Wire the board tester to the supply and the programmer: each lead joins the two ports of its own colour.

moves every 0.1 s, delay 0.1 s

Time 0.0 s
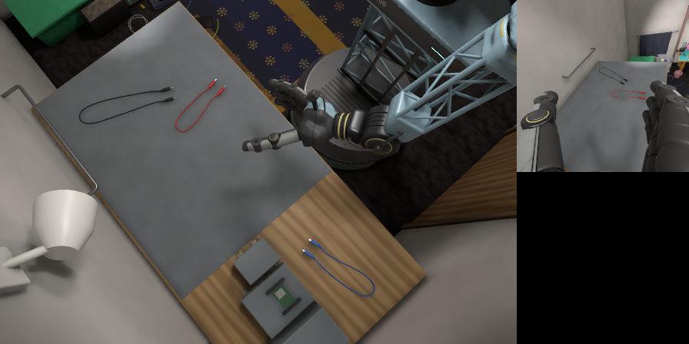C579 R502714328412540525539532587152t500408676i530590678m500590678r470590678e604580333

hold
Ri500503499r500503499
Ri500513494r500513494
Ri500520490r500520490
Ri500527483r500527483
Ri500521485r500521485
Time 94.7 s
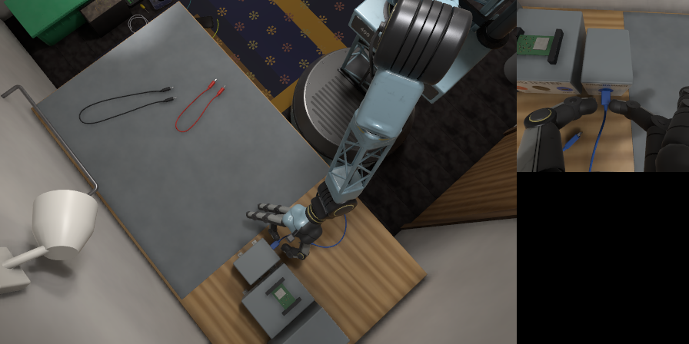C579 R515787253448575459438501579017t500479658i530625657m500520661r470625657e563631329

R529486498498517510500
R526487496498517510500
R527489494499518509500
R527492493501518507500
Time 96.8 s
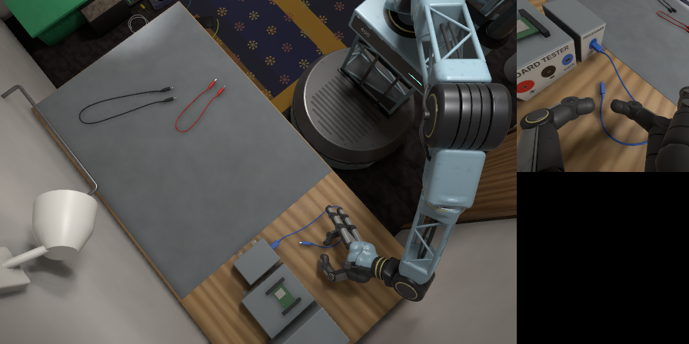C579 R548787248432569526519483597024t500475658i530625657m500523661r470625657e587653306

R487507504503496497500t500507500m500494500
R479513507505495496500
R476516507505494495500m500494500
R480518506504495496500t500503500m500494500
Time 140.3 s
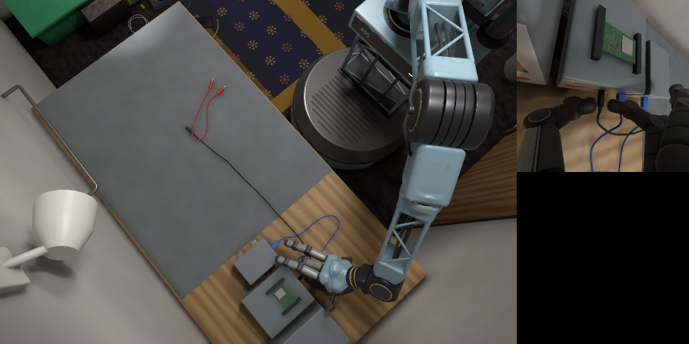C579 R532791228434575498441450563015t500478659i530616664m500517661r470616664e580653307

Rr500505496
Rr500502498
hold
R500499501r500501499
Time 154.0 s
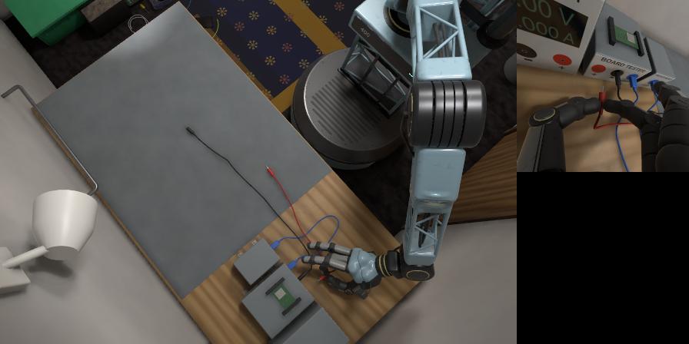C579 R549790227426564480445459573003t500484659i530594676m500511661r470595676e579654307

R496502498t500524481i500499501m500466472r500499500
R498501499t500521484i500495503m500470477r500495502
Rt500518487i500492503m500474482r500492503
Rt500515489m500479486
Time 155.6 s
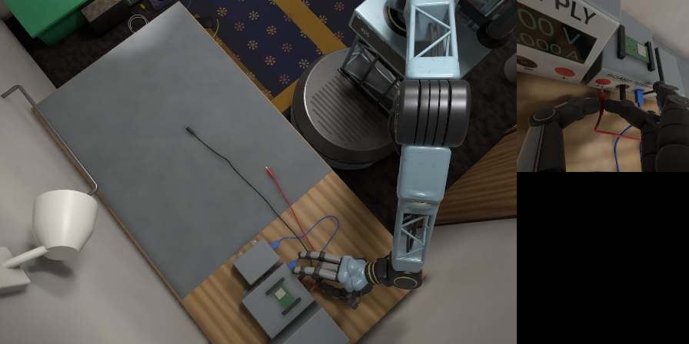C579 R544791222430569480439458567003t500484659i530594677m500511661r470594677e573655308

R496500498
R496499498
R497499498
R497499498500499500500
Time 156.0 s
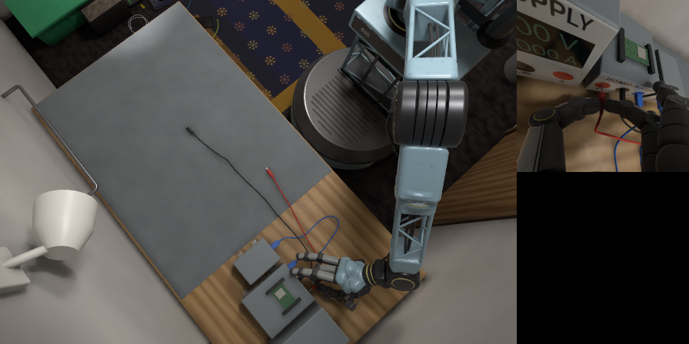C579 R542791221430569480439458567003t500484659i530594677m500511661r470594677e573655308

hold
R497500499
hold
Rt500515490i500501499m500478486r500501499
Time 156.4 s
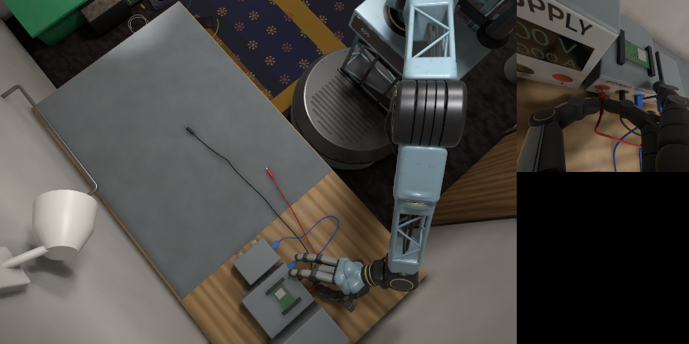C579 R541791221430569480439458567003t500484659i530594677m500511661r470594677e572655308

Rt500517488m500475483
Rt500520486m500471479
Rt500522483m500468475
Rt500524481m500465471
Rt500525480m500463469
R498499499
R497499498500499500500
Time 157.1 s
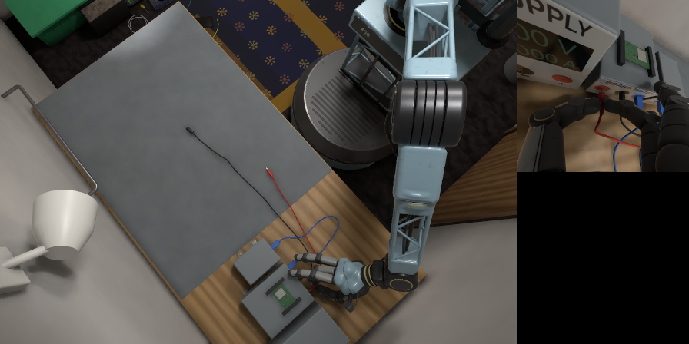C579 R541791221430569479439458567003t500484659i530595676m500511661r470595676e572655308

R496500497
R495500497
R495500497
R495499496
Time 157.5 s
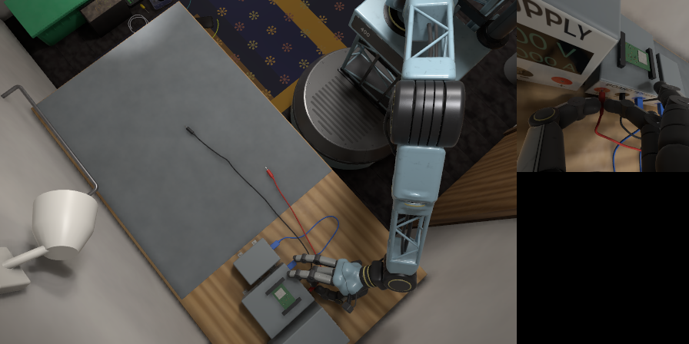C579 R540791220431569479438458566003t500484659i530595676m500511661r470595676e572656308

R494499496
R493499495499499501500
hold
R493499495
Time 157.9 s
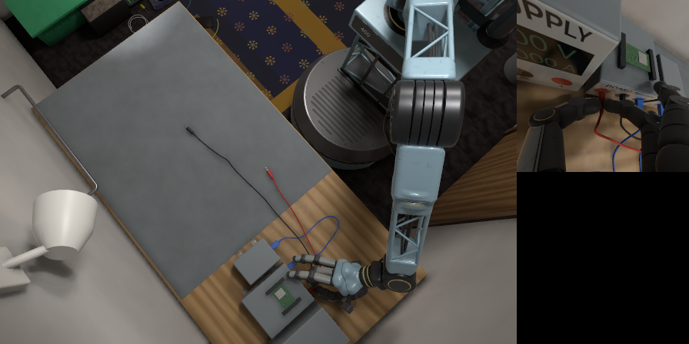C579 R540791219431569478438458566003t500484659i530595676m500511661r470595676e572656308

R494499496500500500500
hold
hold
R498498499e504498500
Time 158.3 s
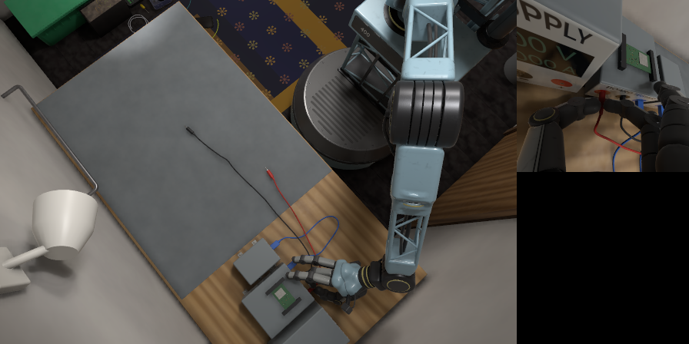C579 R540791219431569478437458566003t500484659i530595676m500511661r470595676e571656308

R500498501
hold
R500499501
hold
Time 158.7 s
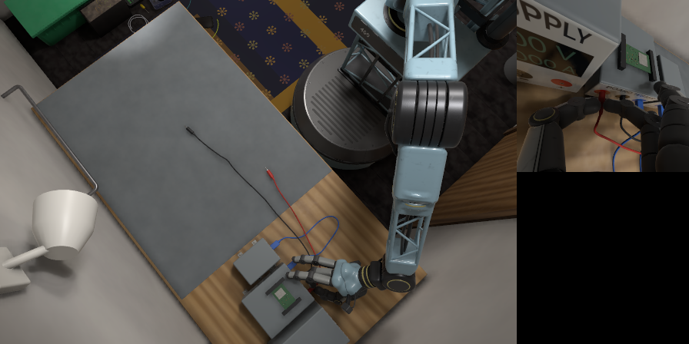C579 R540791219431569478438458566003t500484659i530595676m500511661r470595676e573655308

hold
R500499502
hold
hold
hold
R501499502
hold
hold
R500499501
hold
hold
hold
R500500500
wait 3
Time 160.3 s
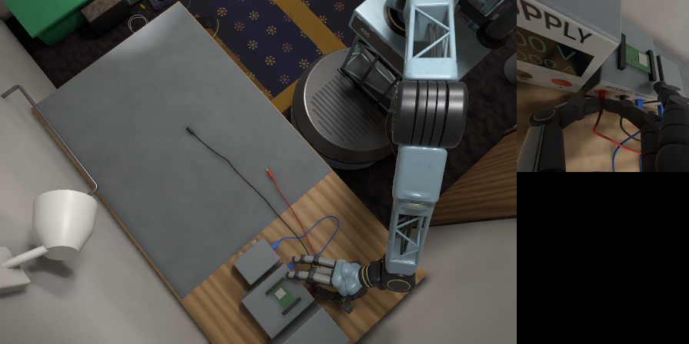C579 R540791219431569478438458566003t500484660i530595676m500510662r470595676e573656308

R500499501t500519487m500472479
Rt500506497m500491495
R501499502t500499500m500500501
Rm500501500
Rt500499499m500502500
Rt500499500m500502500
Rt500496500m500504500
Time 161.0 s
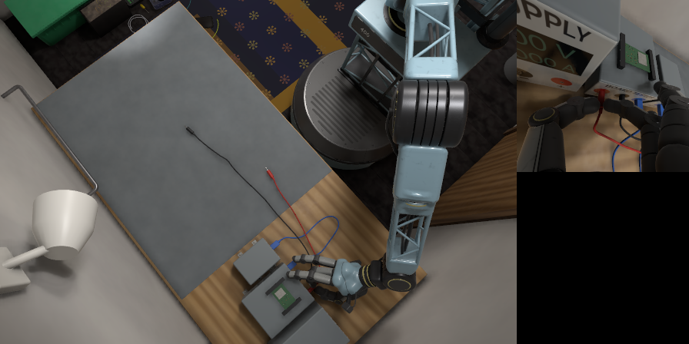C579 R540791220431569478438458566005t500483660i530595676m500511662r470595676e573655308

Rt500494499i500511494m500507499r500511494
Rt500496499i500520489r500517491
Rt500500499i500520488m500503499r500517490
Ri500514491r500515490
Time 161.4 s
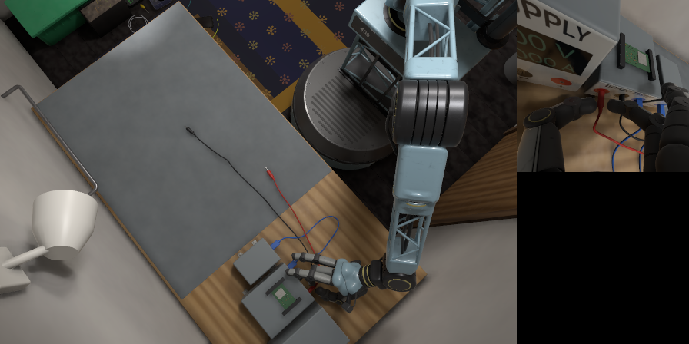C579 R540791220431569478438458566016t500478659i530609668m500517661r470608669e573655308

Ri500511492r500513490
Ri500508494r500510492
Ri500505496r500506495
R499500500
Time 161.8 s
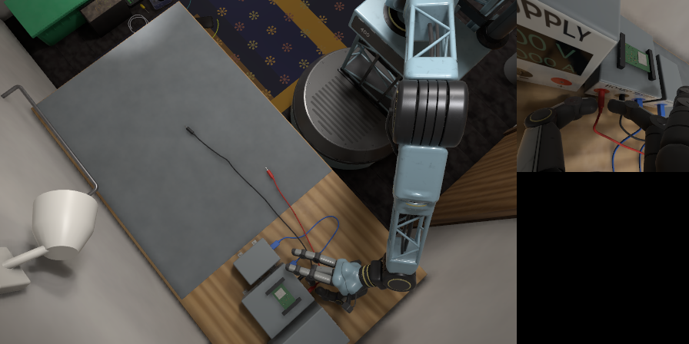C579 R540791220431569478438458566014t500480658i530623658m500518660r470622659e573655308

hold
R500499501500501500500
R502497505499503500500
R503494512499506500500
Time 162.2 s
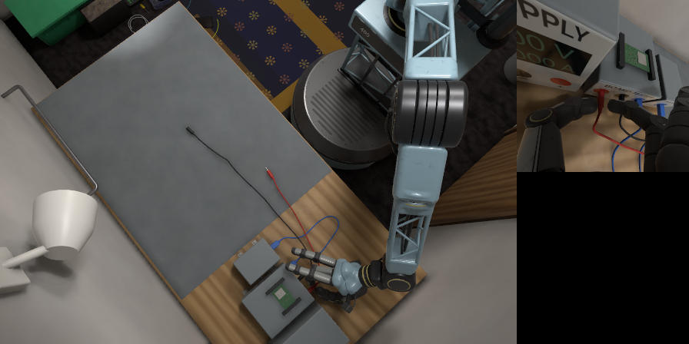C579 R540790220430569479438458566014t500480658i530624658m500518660r470624657e573655308

R503490523497511499500
R501486532496516499500t500500499m500502500
R496485536494519500500t500499497m500505499
R494486534493519501500m500505500
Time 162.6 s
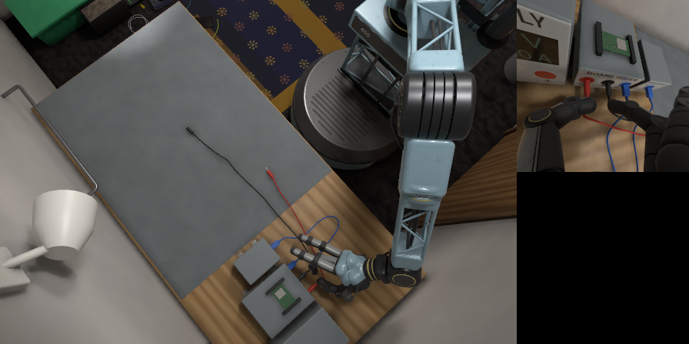C579 R541786230428568487450462578017t500478659i530624658m500519660r470624657e574651310

R492489533493519502500t500497500m500503500
R490489532494519503500
R489490531494519504500
R489492530494519504500
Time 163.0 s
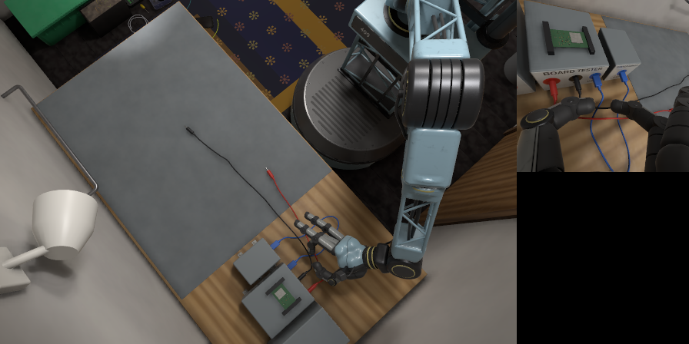C579 R538781243425566499472470591023t500475658i530624657m500522660r470624657e574646313

R488492530494519504500
R487492530494519504500
R487494530495519504500
R488497530497519503500
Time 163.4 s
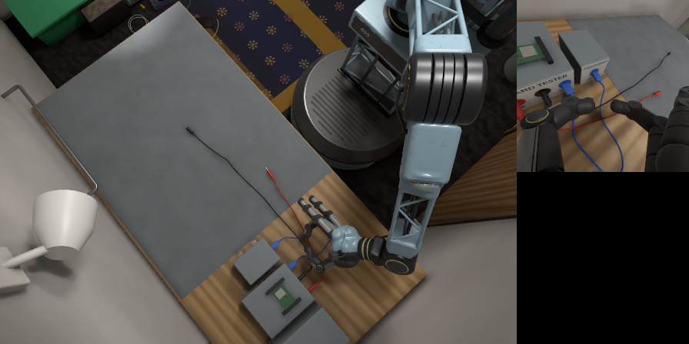C579 R533778255423562513498478597024t500475658i530624657m500522660r470624657e574644315

R487498530498520502500
R487499529498520501500
R486500529498520501500
R486502529498520500500
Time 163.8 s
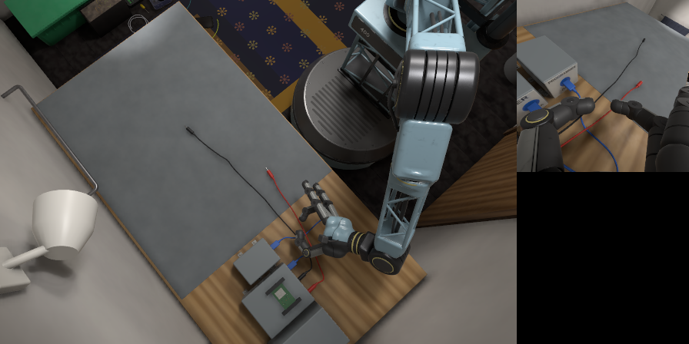C579 R528777267427561531525482595024t500475658i530624657m500522660r470624657e571644316

R486503528498520499500
R486504529499520497500
R487505528499520497500
R487506528498520497500
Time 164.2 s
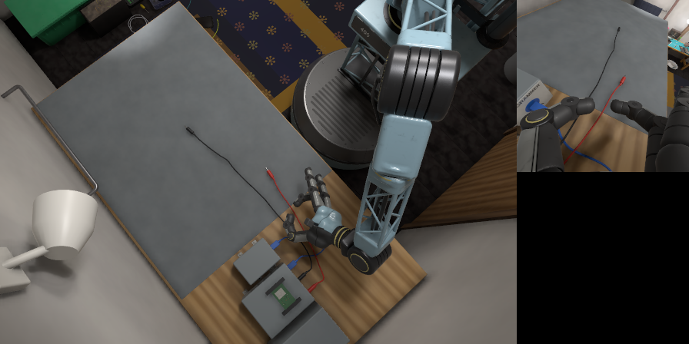C579 R523779279439563548549483585024t500475658i530624657m500522660r470624657e564645318

R487506527497519497500
R486507527497519497500
R486508527498520497500
R487509525498519498500
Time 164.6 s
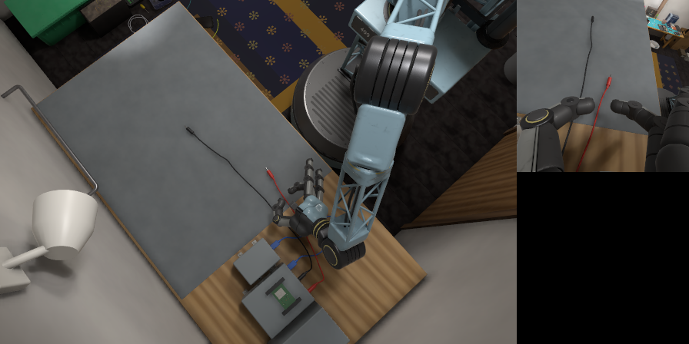C579 R518782290456567560570484570024t500475658i530624657m500522660r470624657e555646322

R490509519498516499500
R494509513499511500500
R497507506499507500500
R498504503500504500500
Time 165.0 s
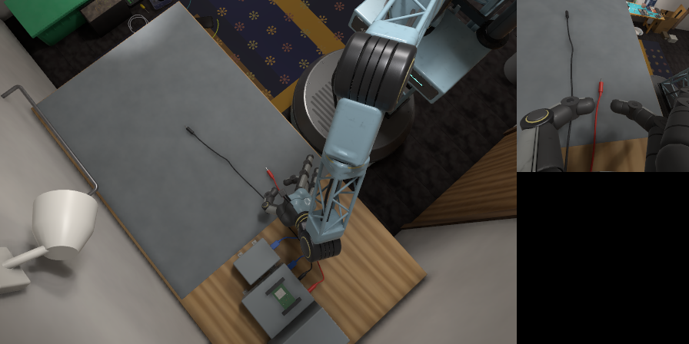C579 R515785297469569566582485555024t500475658i530624657m500522660r470624657e548648324

hold
R499501501
hold
hold
hold
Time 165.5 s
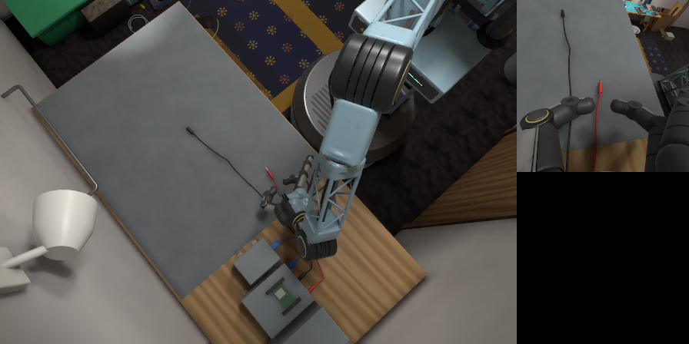C579 R514786298470569567584485553024t500475658i530624657m500522660r470624657e547649324

R497505506t500503500m500498500
R493511513499499500500t500504499m500497499
R489519522499497500500t500508497i500497502m500489495r500495504
R488522525t500501500i500500499m500499500r500501500
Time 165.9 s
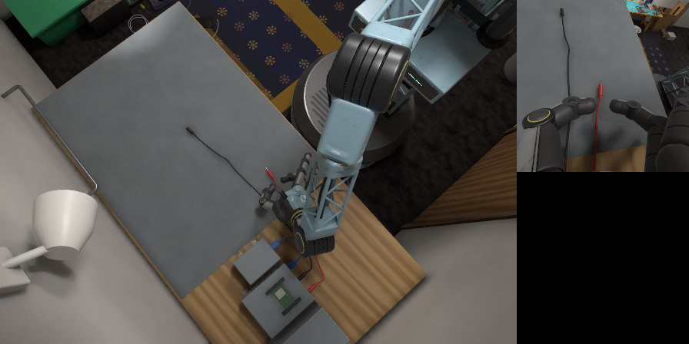C579 R513788300470569566583485553020t500477658i530624657m500521660r470624657e546650325

R490523521500498500500t500504498i500499501m500493497r500497503
R493520513t500498501i500503498m500504502r500503498
R496513506500499500500t500498501
R498507503
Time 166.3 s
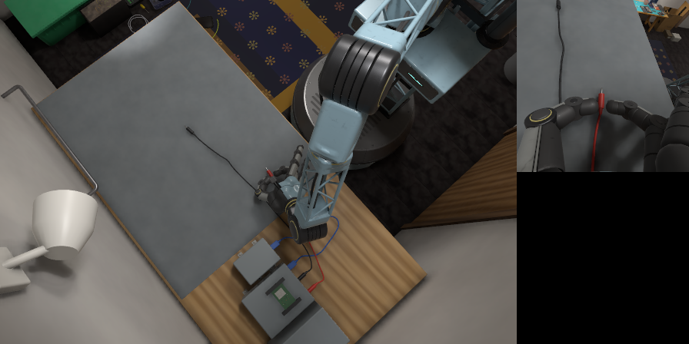C579 R509798308468569565582485556013t500480657i530625657m500516658r470623658e542652325

R499503501m500502501
R500502501
hold
hold
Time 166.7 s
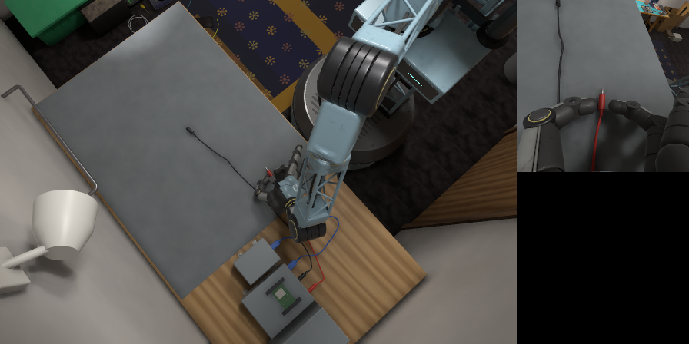C579 R509799309468569565581485556017t500479658i530624658m500519660r470625657e542654325

hold
R500501500
R500502500
R501504500
R501505500
R500505500
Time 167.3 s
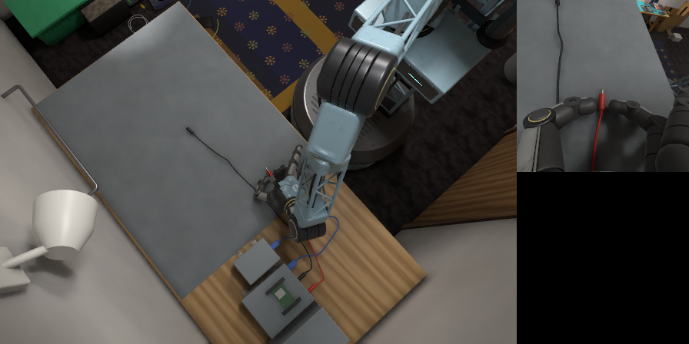C579 R509800309468569565581485556017t500479658i530624658m500519660r470625657e542654325

R499505500
R500499500
R501499500t500498502
hold
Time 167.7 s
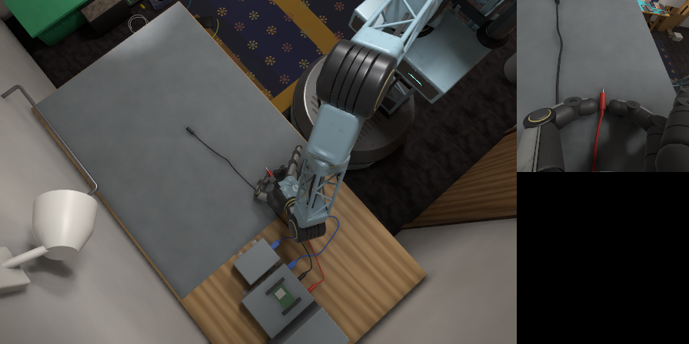C579 R509801309468569565582486556016t500479657i530624658m500519660r470625657e542655324

Rt500499501
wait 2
Rt500503500m500497500
Rt500505500m500496500
Rm500496500
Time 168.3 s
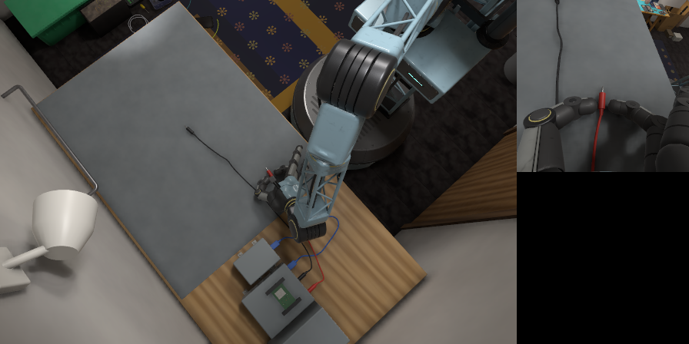C579 R509800309468569565581485556015t500479658i530624658m500518660r470625657e542655324

Rt500504500m500496500
Rt500503500m500496500
Rt500503500m500496500
Rt500504500m500496500
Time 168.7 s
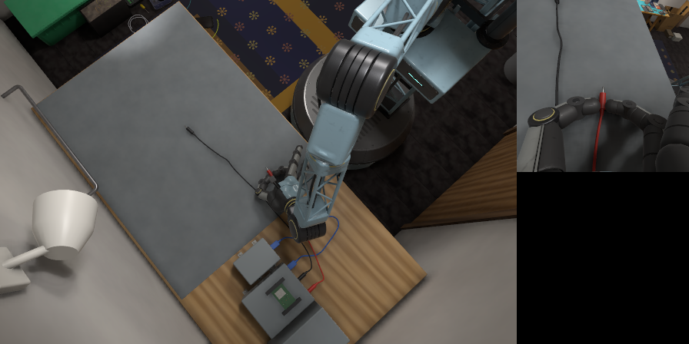C579 R509800309468569565581485556006t500484658i530624658m500513660r470625657e542655324

Rt500499500m500500501
Rt500501499i500499500m500497498r500499501
Rt500502497i500495504m500494496r500495504
Rt500502498i500493506m500495497r500492507
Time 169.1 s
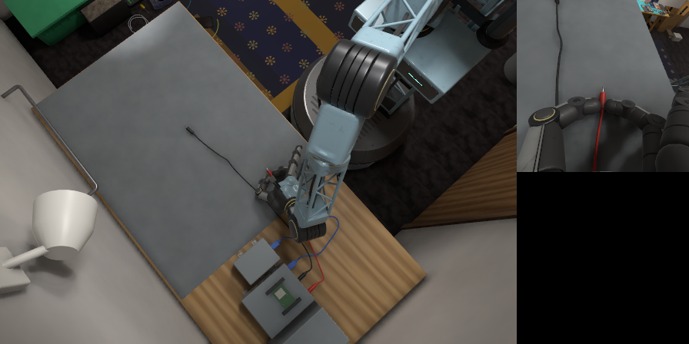C579 R509800309468569565581485556004t500484658i530622660m500512660r470624658e542655324

R500501500i500495504r500493506
Rt500502500m500497499r500493506
Rt500502499i500500499r500496503
Ri500499500m500496498
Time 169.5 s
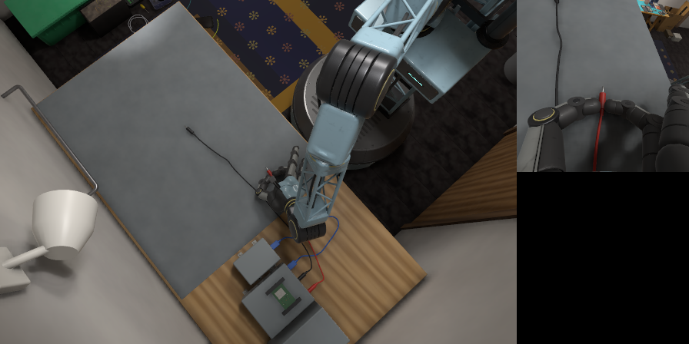C579 R509801309468569565581485556004t500484658i530614666m500512660r470618663e542655324

Rt500503499i500496502m500495498r500496503
Ri500492505m500495497r500494505
Ri500492505m500494497r500492506
Rt500504498i500492505
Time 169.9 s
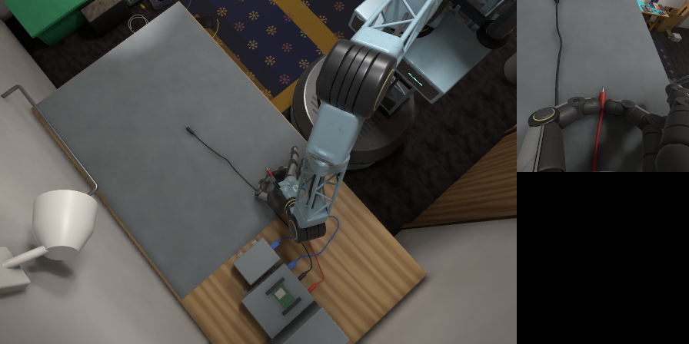C579 R509800309468569565581484556004t500484658i530609669m500512660r470617663e541655324

Ri500492505r500492506
Ri500492504
R500500499499499502500t500506497i500496502m500490495r500494504
R503493494500496501500t500513492i500502499m500479487r500496503
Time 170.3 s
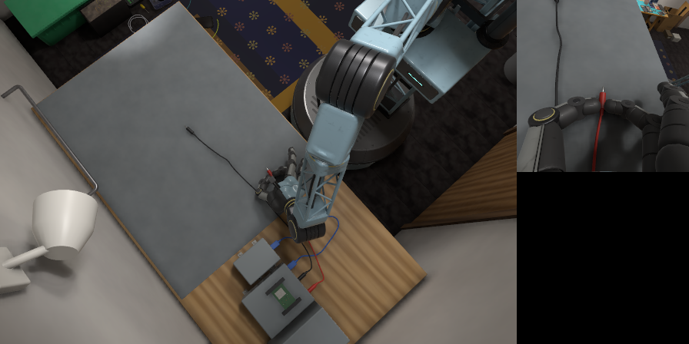C579 R509800309469569565581484556004t500484658i530599674m500512660r470616665e541655324

R507485487500491501500t500521486m500468476
R512480479501486501500t500524483i500499500m500465470r500498501
R517478473501482501500t500523485i500495502m500467474r500498502
R519479470502481501500t500520487i500491504m500471479r500495503
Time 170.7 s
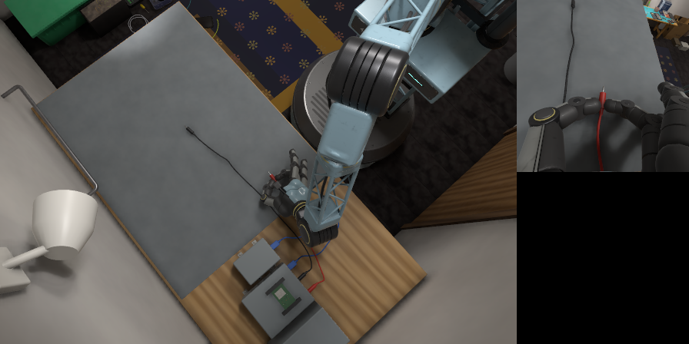C579 R512795303460568561573484567004t500485659i530599674m500512660r470609670e546651324

R519482471502481502500t500516489i500491504m500475483r500496503
R519485472502481503500t500515490m500476484r500496502
R519486472502481503500t500517488i500499501m500473480
R519487472502481503500t500515490m500476484r500498501
